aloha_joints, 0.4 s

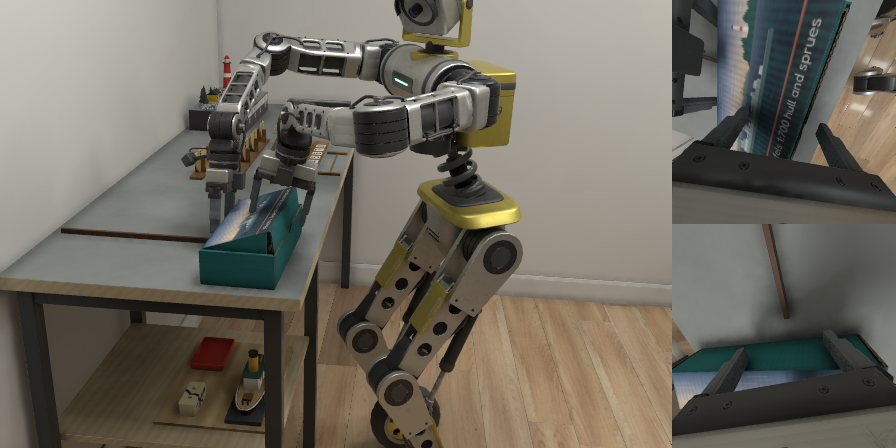R joints 97 11 -119 76 -74 53 83, 508 0 829, 8 19 -98, -39 -90 -21, 104. L joints 90 37 -99 118 75 -76 -30, 405 88 877, 20 -9 -98, -90 38 -22, 95. Torso joints 370. Base. Camera 711 1482 1405, -28 -89 -36, -96 29 3
[1.572, 0.645, -1.725, 2.054, 1.309, -1.319, -0.522, 0.86, 1.692, 0.187, -2.077, 1.332, -1.293, 0.925, 1.452, 0.95, 0.370, 0.000, 0.000, 0.000]

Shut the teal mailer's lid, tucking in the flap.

[1.542, 0.634, -1.745, 2.036, 1.332, -1.330, -0.535, 0.86, 1.695, 0.188, -2.073, 1.329, -1.289, 0.931, 1.446, 0.95, 0.370, 0.000, 0.000, 0.000]
